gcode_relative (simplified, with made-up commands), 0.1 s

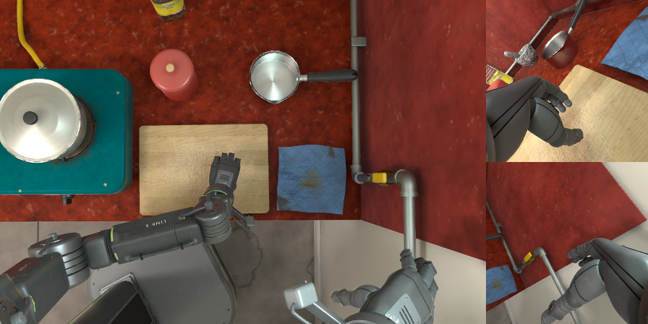R 514 54 1197, 0 0 -100, 100 0 0, 81, tips 13 -10 103, 18 89 104, 3 90 105, -11 90 102, -24 88 86. L 415 254 696, 0 2 -100, -67 -75 -1, 36, tips 12 -14 104, 18 -63 105, 3 -63 106, -11 -64 103, -23 -65 92. Camera 424 236 1700, 3 3 -100, 88 -47 1

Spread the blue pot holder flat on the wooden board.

T2 G91 G1 X19.0 Y-11.8 Z-0.8 A0.0 B-0.1 C-0.4 S36.8
